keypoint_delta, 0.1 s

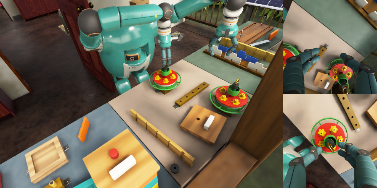R 71 480 712, 1 100 -3, 10 -3 -100, 40, tips 0 -29 146, 12 29 147, -12 28 147. L 346 463 720, -1 100 3, 94 2 -33, 53, tips 0 36 145, 12 -35 147, -12 -35 147. Base. Camera 654, -7 70 71, 99 10 0

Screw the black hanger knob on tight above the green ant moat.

R484475498500499495499500504t500500500i500500500m500500500 L500500500504500498496500501t500500500i500500500m500500500 B500500500
